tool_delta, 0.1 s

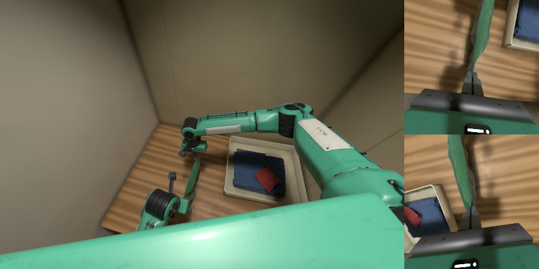R -26 681 381, 9 99 -13, -96 13 27, 2. L -85 682 169, 17 95 25, 96 -11 -25, 2. Base. Head -9 52. Camera 881, 0 79 62, 100 0 0

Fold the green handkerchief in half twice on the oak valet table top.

R500519506499500500502 L498480505500499501501 B500500500 E501501
